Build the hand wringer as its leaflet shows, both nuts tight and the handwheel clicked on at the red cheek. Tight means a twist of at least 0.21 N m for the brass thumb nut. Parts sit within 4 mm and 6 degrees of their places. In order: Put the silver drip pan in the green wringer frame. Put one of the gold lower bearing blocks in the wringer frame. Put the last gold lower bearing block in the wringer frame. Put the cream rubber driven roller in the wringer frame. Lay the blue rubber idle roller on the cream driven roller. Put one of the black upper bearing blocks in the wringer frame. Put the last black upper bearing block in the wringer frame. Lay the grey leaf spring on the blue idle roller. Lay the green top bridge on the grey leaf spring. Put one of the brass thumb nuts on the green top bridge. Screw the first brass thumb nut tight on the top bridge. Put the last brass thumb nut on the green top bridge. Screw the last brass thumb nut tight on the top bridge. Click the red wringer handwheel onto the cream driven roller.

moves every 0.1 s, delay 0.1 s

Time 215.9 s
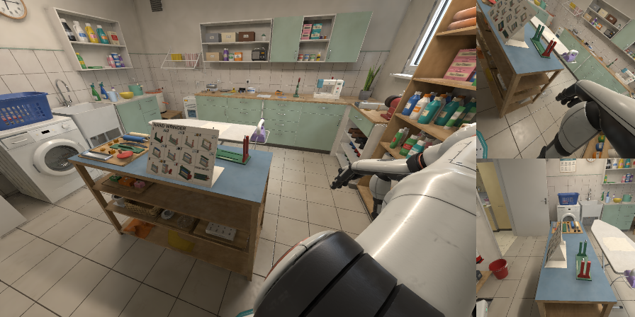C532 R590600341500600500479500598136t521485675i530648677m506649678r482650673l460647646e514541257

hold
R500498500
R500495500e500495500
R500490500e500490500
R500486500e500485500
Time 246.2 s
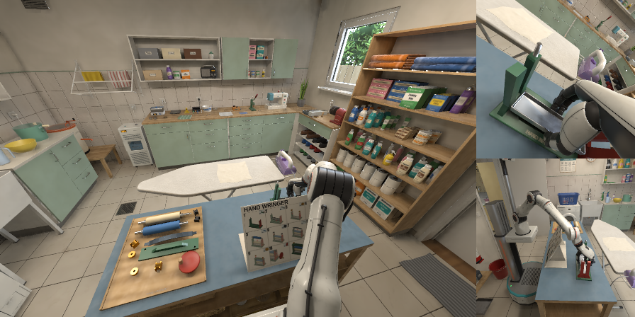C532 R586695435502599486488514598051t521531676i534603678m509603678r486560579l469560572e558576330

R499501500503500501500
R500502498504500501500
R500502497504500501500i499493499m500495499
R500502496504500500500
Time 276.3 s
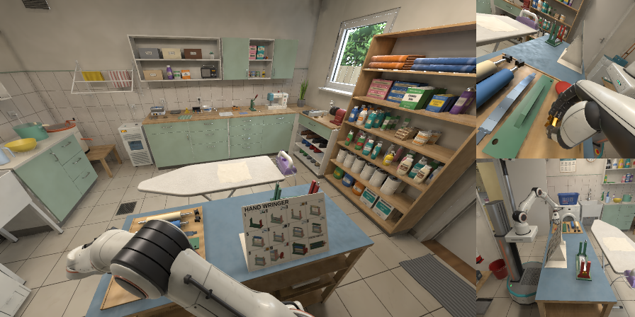C532 R407697338496598520598500519019t522546676i533587678m509587678r486557590l470556581e460577288

R510465512r500501496l501501497
R518460521r500501496l500501497
R526458528
R533459533500501499500r500501496l500501497
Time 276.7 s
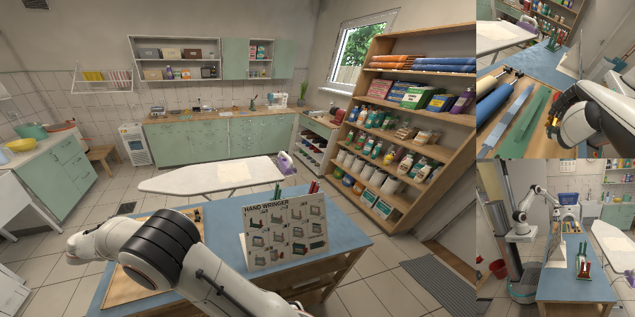C532 R411683344495598520598501519019t521546676i533587678m509586677r486558585l470558577e467569289

R537462536
R541465537r499501497l500501497
R544468537501501499500
R546471537r499502498
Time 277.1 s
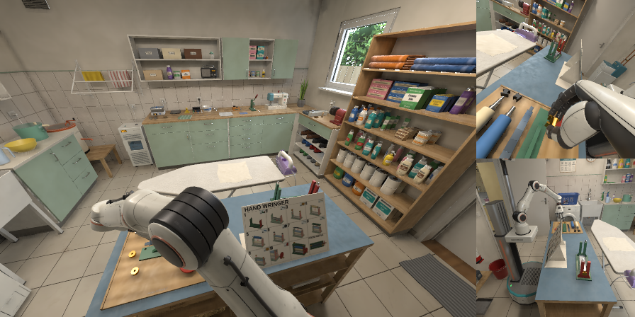C532 R426667359495598520598501519019t521546676i533587678m509587677r486559581l469559574e480559292

R548474537501501499500
R549476536
R550478535501502499500
R551481535
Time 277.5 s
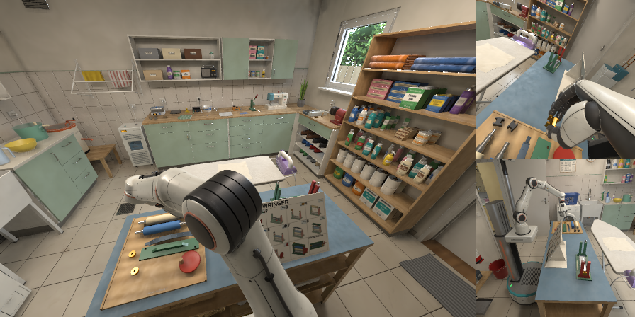C532 R446655375495598520598501518019t521546676i533587678m509587678r485560580l469559572e493552293

R553482536
R554484534
R555485533501501499500
R555488533
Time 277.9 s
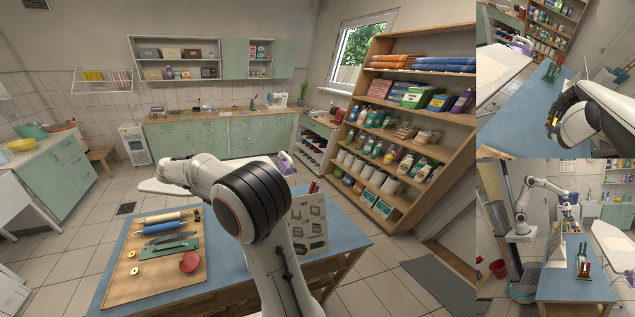C532 R468648390496598520599501517019t521546676i533587678m509587678r485560580l469559572e503548295

R556489532
R557491531501501499500
R558492530
R558494530
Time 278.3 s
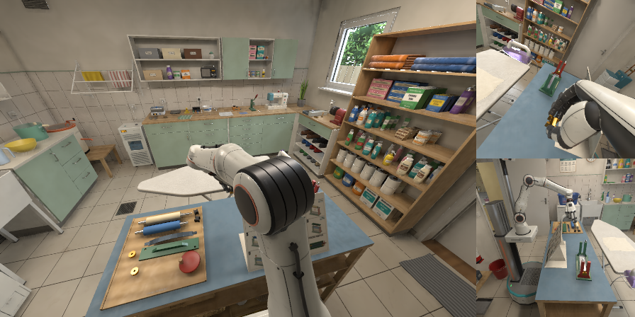C532 R492643404496598519599501516019t521546676i533587678m509587678r485560580l469559572e511547297

R558496529501501499500
R559498528
R559501526502501499500
R560503524502501499500
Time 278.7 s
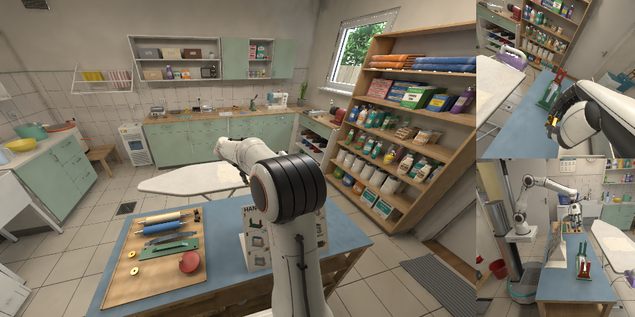C532 R513642415496598519599501515019t521546676i533587678m509587678r485560580l469559572e517548301

R560506522
R556509520501502499500
R551512516
R543515511
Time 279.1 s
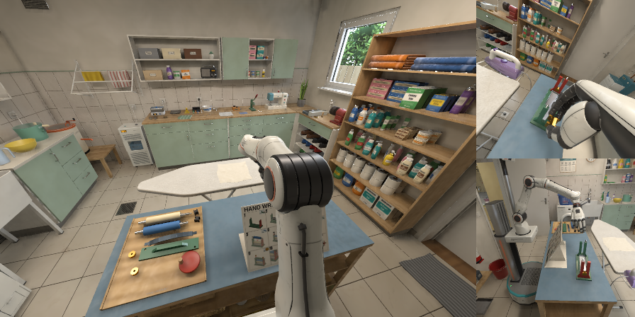C532 R541645427496598519599501514019t521546676i533587678m509587678r485560580l469559572e523550307

R533517506
R522519503
R512519501t500513497
R504513500
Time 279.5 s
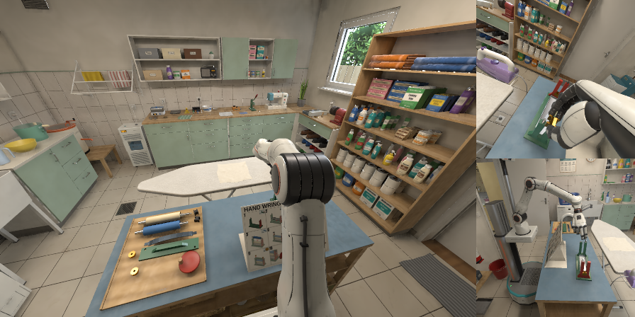C532 R556652431496598519599501513019t521546676i533587678m509587678r485560580l469559572e528553312

R501506499
hold
R500499499
hold
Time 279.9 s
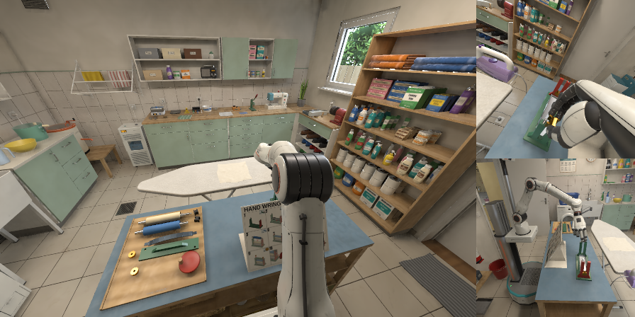C532 R557656431497598520599500513019t521546676i533587678m509587678r485560580l469559572e528554313

hold
hold
R499499499
hold
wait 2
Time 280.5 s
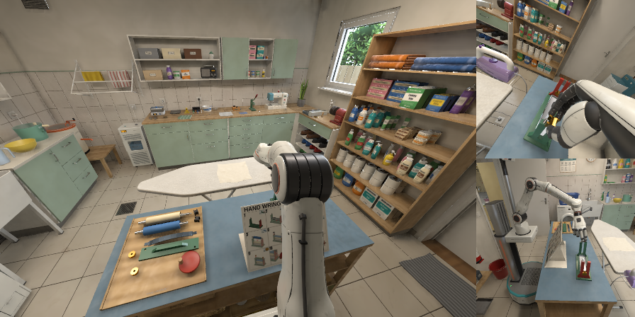C532 R557656431497598520599500513019t521546676i533587678m509587678r485560580l469559572e528554313

R502499499500500503500
R504500499500500508500
R506500499500500510500
R506500499500500509500
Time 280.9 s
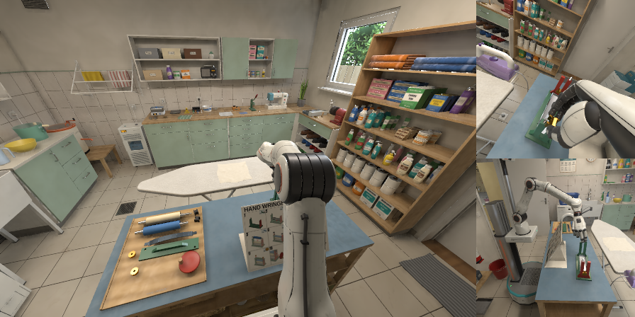C532 R558657431490598520599507513019t521546676i533587678m509587678r485560580l469559572e529554313

R505500499499500510500
R505502499498500512500
R505503499499500511500
R503502499
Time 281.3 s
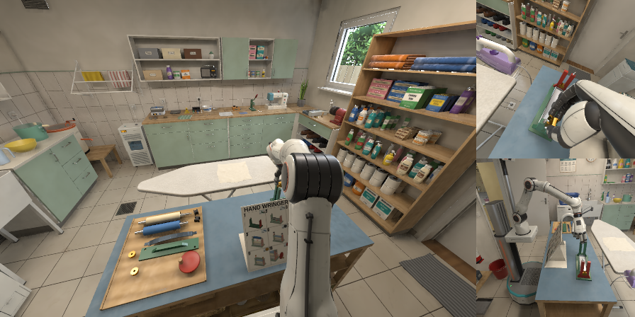C532 R559658431475595518597523512019t521546676i533587678m509587678r485560580l469559572e533554314

R499501498
R497500498
R495499498501500496500
R494499498501500490500
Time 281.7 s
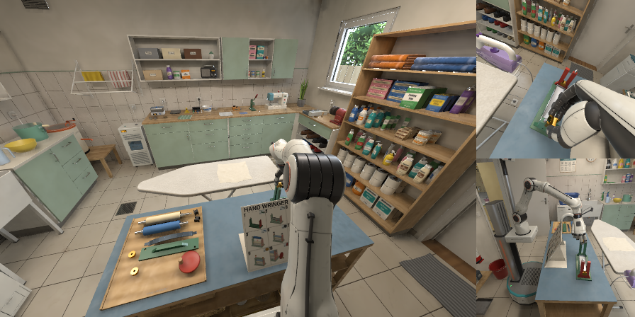C532 R558659431473595518596525513019t521546676i533587678m509587678r485560580l469559572e534554314

R493499498502500486500
R492500498502500484500
R494500498502500487500
R497502499501500493500
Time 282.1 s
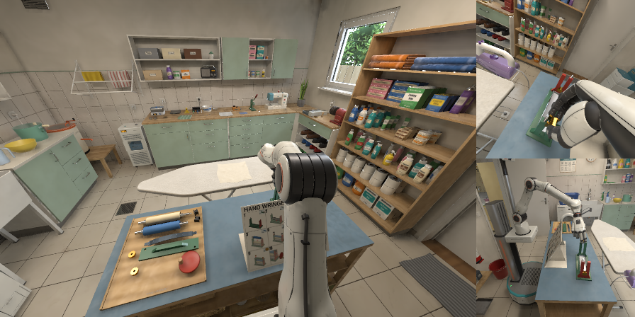C532 R557659431492598521599505513019t521546676i533587678m509587678r485560580l469559572e530553313

R500503500
R501504499
R501502499
hold
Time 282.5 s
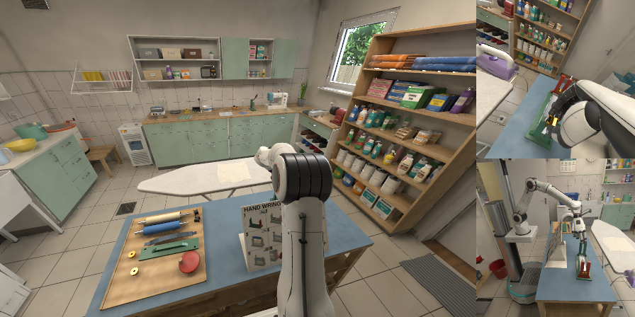C532 R557660431496598521599502513019t521546676i533587678m509587678r485560580l469559572e528554314

hold
hold
R500505499
R500513499
R500520499
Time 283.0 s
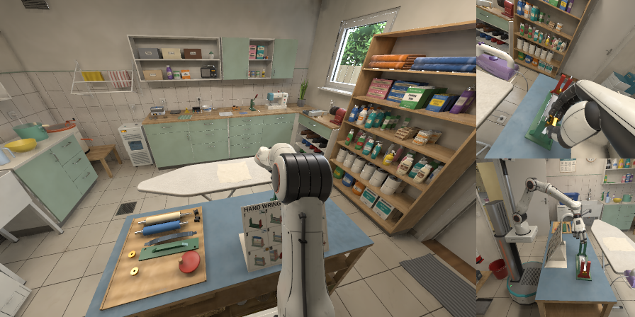C532 R557661431496598521599502513019t521546676i533587678m509587678r485560580l469559572e528554315

R500524499t501514496i499495499
R500527498
R500530499
R501528499
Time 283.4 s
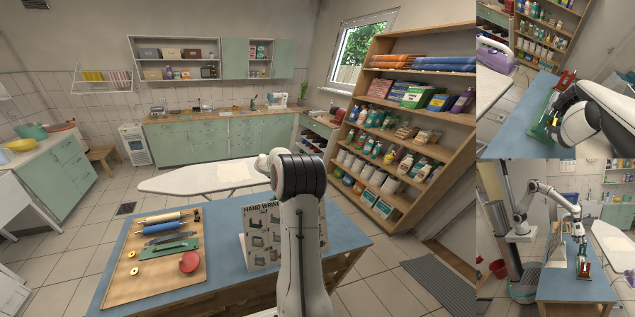C532 R557672431496598521599502513019t521546676i533587678m509587678r485560580l469559572e528557319

R501525498
R500521498
R500518499
R500513499
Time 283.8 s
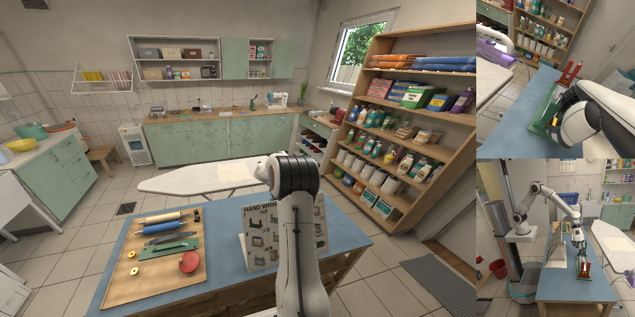C532 R557684431496598521599502513019t521546676i533587678m509587678r485560580l469559572e528561323

R500509499
R500503499
hold
R500500499
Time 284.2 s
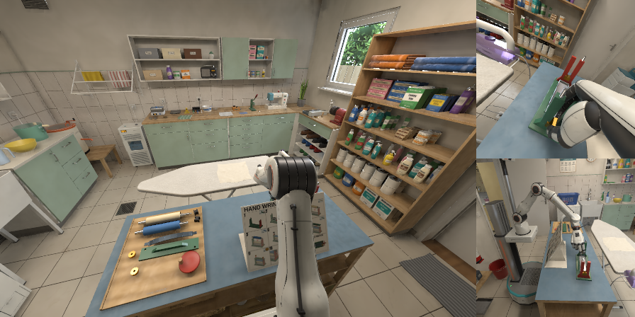C532 R557688431496598521599502513019t521546676i533587678m509587678r485560580l469559572e528563325

hold
Rt501510497i500495498m500495498
Rt500503499i500498499m500498499
Rt500499500i500501500m500501500
Rt500499500i499502500m500501500
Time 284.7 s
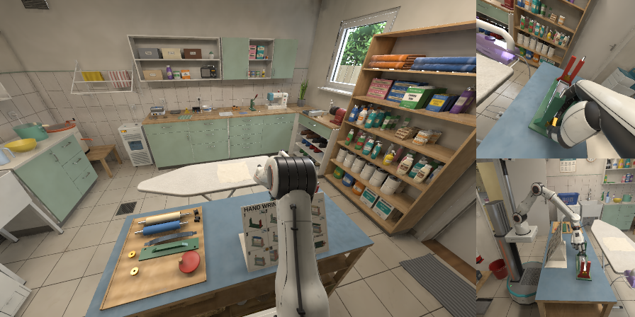C532 R557688431496598521599501513020t521545676i534587678m509587678r485560580l469559572e528563325

Rt500499500i500502500m500502500
Rt500498500i500503500m500502500
Rt500494500i500506500m500506500r500499502l500499502
Rt500489500i500511500m500511500r501496504l500500504
Rt501490500m500510500r500498508l500499505
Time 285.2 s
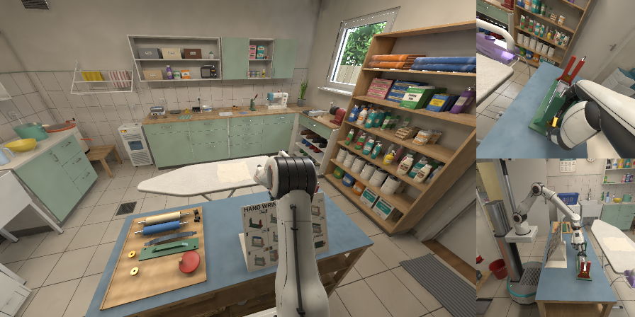C532 R557688431496598521599502513031t521541676i533593678m509592678r486560581l469559573e528563326

Rr500499506l501497508
Rr500500504
Rt500499500r500500503l501499503
Rr500500503l501500503
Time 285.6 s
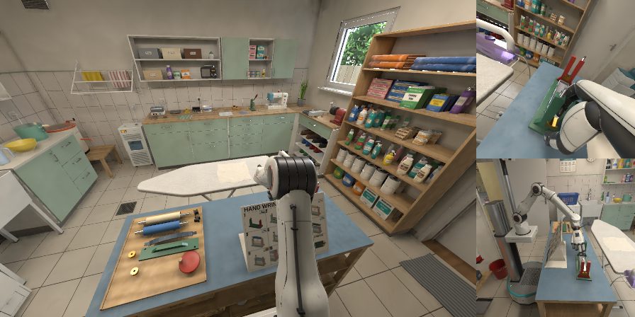C532 R557688431496598521599502513047t521532676i533600678m509601678r486557588l469556582e528563326

Rr500500503
Rr500500503
Rr500500503
hold
hold
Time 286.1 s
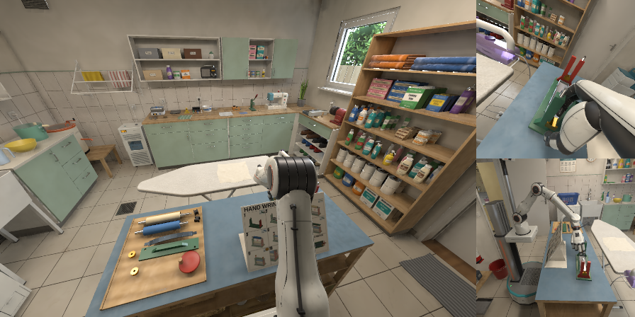C532 R557688431496598521599502513047t521532676i533600678m509601678r486557593l470556584e528563325

R500497499
R500488499
R500477499
R500466499
R500458499
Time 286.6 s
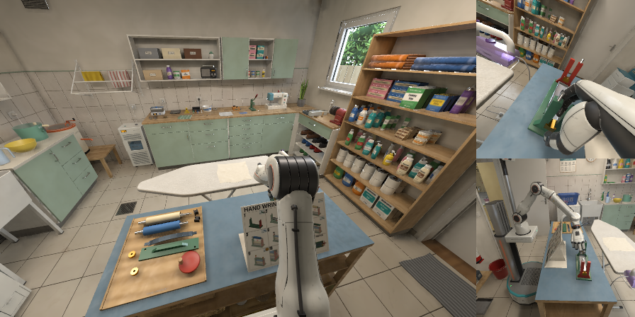C532 R557683431496598522599501513047t521532676i533600678m509601678r486557594l470556584e528561323

R500448500
R499442499
R493443498498497500500
R484449496497493500500
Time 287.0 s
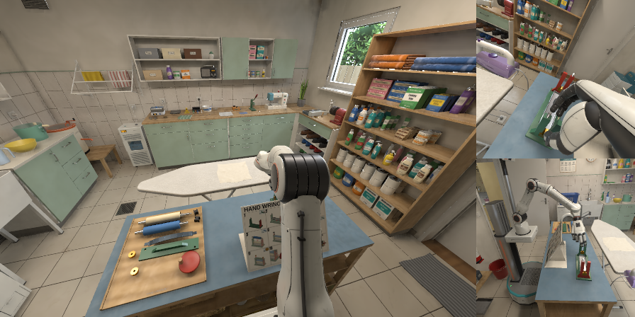C532 R557663431496598522599501513047t521532676i533600678m509601678r486557594l470556584e528555315

R466467493496486501500
R449484491494479501500
R440495490493477500500
R438499489494479501500
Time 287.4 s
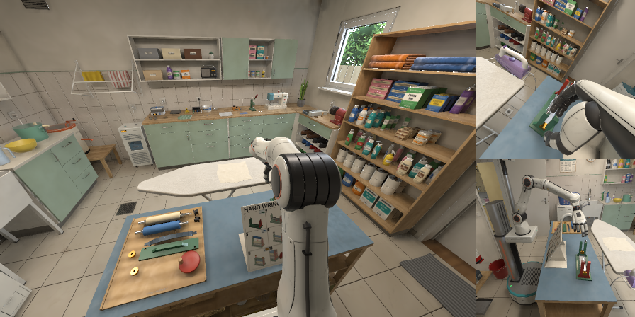C532 R543648428492599514595503532047t521532676i533601678m509601678r486557594l470556584e526549306

R437501488495481501500
R437502488495482501500
R438504488495483502500
R438505488495483502500
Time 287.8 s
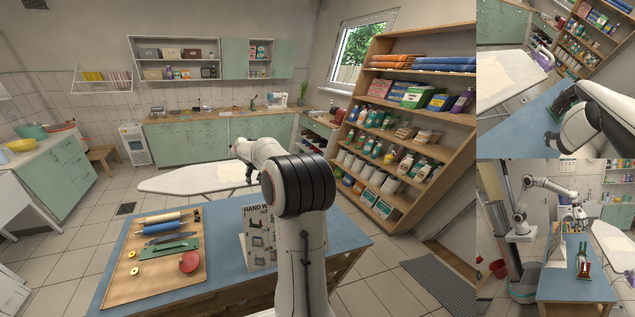C532 R516648423490599504582506558047t521532676i533601678m509601678r486557594l470556584e520548302

R437506488495484502500
R438506488495484502500
R438506488496485501500
R438507488496485501500
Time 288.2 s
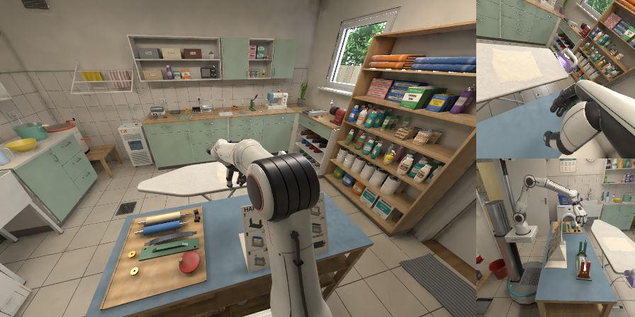C532 R489650418489599493565512575047t521532676i533601678m509601678r486557594l470556584e514549302

R438509488495485502500
R438509489495484502500
R438509488496484502500
R438509488496485502500
